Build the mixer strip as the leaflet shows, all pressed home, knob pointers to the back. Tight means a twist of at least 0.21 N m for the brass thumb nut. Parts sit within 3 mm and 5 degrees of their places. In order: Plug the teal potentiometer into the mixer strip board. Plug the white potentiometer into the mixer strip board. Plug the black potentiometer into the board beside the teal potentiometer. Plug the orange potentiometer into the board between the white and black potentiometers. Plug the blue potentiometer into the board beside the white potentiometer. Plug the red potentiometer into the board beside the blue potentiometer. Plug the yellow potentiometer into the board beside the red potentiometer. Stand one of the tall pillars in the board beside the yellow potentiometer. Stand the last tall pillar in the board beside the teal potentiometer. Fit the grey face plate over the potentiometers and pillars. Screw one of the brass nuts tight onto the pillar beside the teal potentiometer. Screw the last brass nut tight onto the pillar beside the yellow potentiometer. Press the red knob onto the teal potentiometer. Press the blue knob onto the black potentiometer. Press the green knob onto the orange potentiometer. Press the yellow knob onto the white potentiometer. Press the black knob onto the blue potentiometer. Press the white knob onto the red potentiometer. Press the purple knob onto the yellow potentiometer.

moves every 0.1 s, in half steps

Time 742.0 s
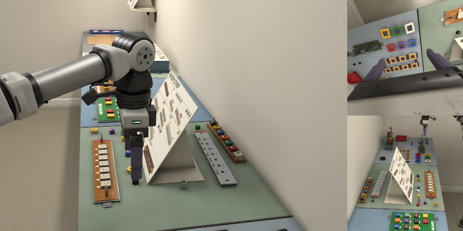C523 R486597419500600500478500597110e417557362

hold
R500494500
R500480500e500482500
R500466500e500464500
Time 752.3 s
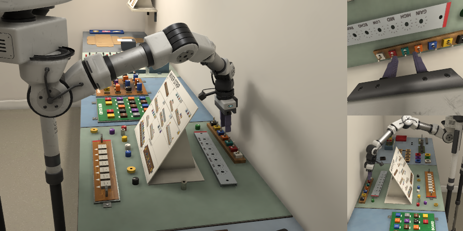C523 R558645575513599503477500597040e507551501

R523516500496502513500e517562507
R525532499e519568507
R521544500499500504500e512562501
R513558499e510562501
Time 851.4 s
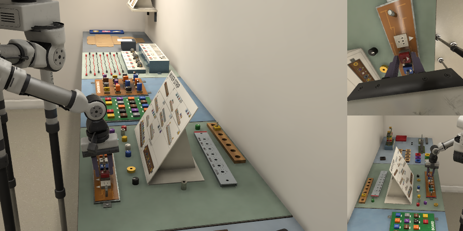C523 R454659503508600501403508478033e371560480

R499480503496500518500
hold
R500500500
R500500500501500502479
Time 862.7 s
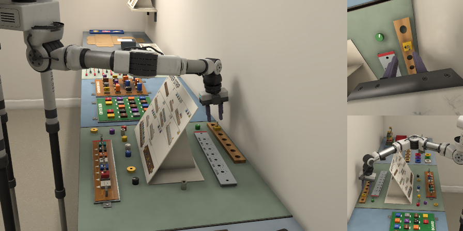C523 R552650605515599503596485521040e480576540

Re499484503
Re501462511
R499500498e501444518
R499500498e498438522
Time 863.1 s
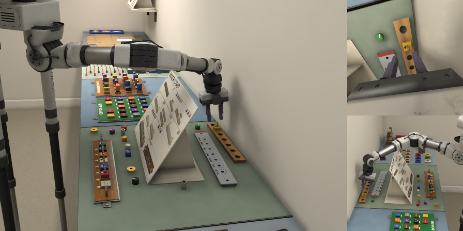C523 R552650605515599503596484522040e480569542

Re498438529
R499500498e496438534
Re495444537
R499500498e494450540
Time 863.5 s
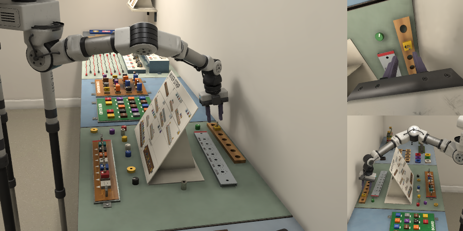C523 R552650605516599503596484522040e479557549

Re494458540
hold
hold
hold
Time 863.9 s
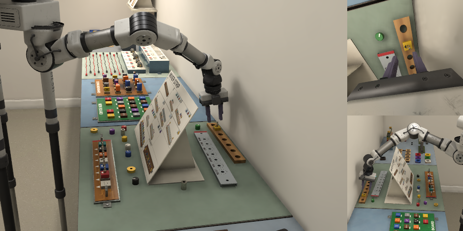C523 R552650605516599503596484522040e478551554

hold
hold
R515502515500498500500
R527510529500496500500e515542519
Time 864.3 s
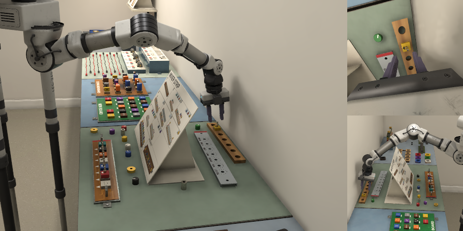C523 R554650607515599503596484523040e479552555

R520540523e517562507
R507564508e514568492
R500552500e508550489
R500524500e504530491
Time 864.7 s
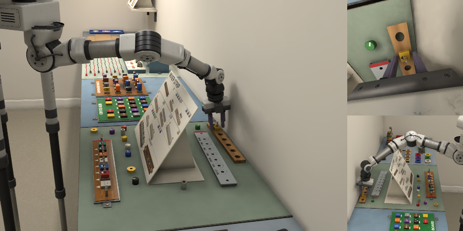C523 R555660609515599503596484523040e482565555

R500506500
R500502500
hold
R500500500500500500460
R500500500
hold
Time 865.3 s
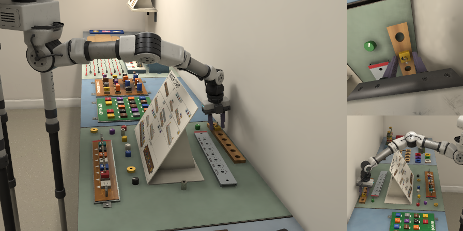C523 R555661609515599503596484523040e482567554

hold
hold
hold
hold
hold
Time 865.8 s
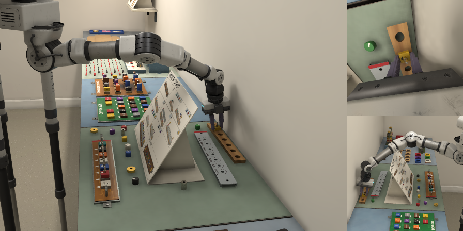C523 R555661609515599503596484523027e482567554

R498474501
R493450499
R472442490
R451452477e480456443
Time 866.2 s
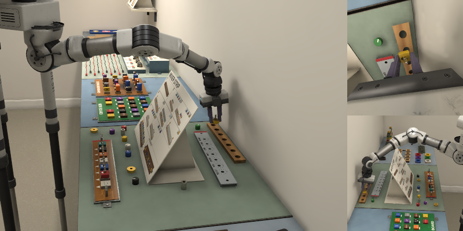C523 R551651608516599503596484523027e481560551

R459466442e477472424
R478480410e472478420
R497492386e471486422
R508498377e470496425
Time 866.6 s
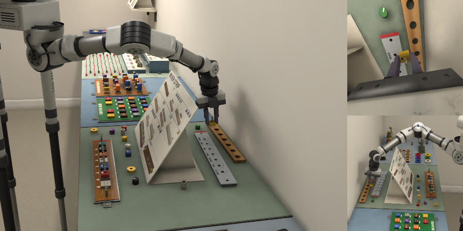C523 R547648587516599503596484523027e475555534

R515500373e469502430
R515502373e470506437
R514502371e469510439
R515500373e469514444
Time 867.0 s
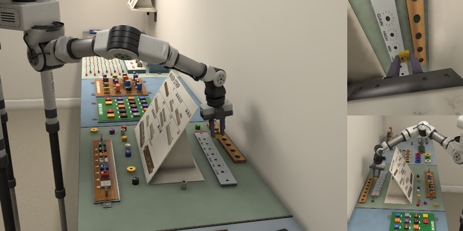C523 R551648560515599503596484523027e468556520

R515500373e473518451
R515500373e476520456
R515500373e476522461
R515500373500500500500e480524468
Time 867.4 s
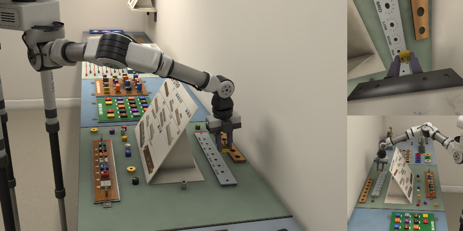C523 R554648532515599503596484523027e462560510

R517500372
R517500372
R514500371
R509500374
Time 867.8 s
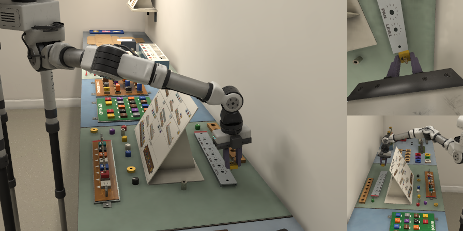C523 R557648504515599504596485523027e460568505

R490500378
R463500383
R431498403
R402500429500500500500
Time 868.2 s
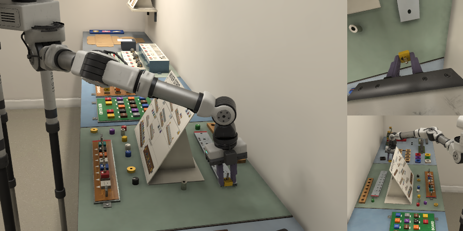C523 R547648481515599503596484523027e453571498

R385498452e393452429
R375498468e389446440
R374500478e387448452
R371500482
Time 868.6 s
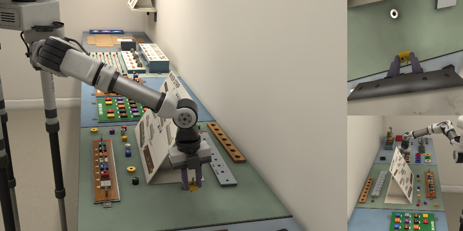C523 R520648474516599502596484523027e429560485

R372500491503502501500
R372498504
R374498519e382478485
R377498533e376500486
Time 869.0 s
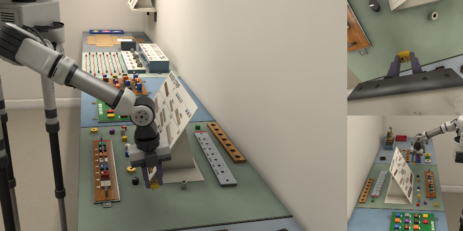C523 R492648475516599503596484522027e404552480

R382500547e382496496
R386498558e384500504
R391498564e388510509
R399500562e393518513
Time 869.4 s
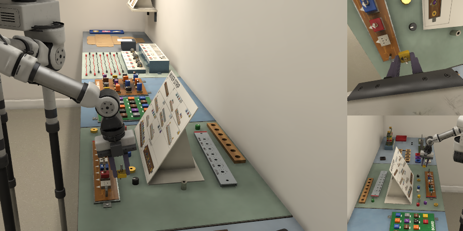C523 R468648487515599503596484522027e378553480

R418512550e421514514
R441526537
R468532520
R488530507
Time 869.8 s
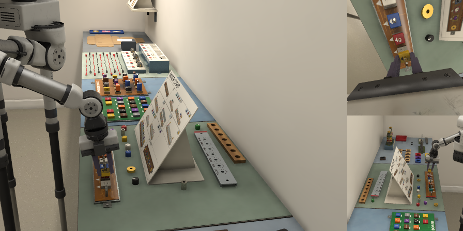C523 R456653494515599503596485522027e366555483

R498518501
hold
hold
hold
R502510499
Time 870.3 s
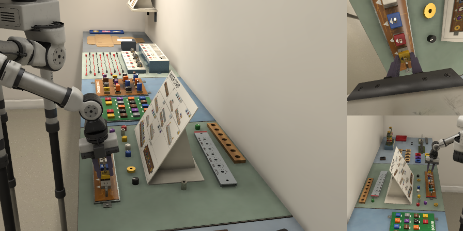C523 R456654494515599503596485522027e367556482

R501518497499500503500
R501518497
R501514497
R500510500
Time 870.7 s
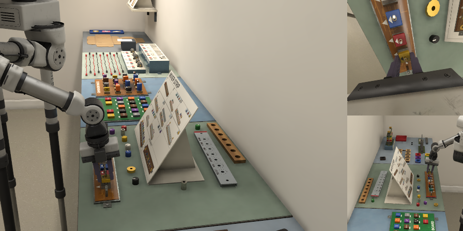C523 R457658493514599503596486522027e369558481

R500508500
R500506500
hold
hold
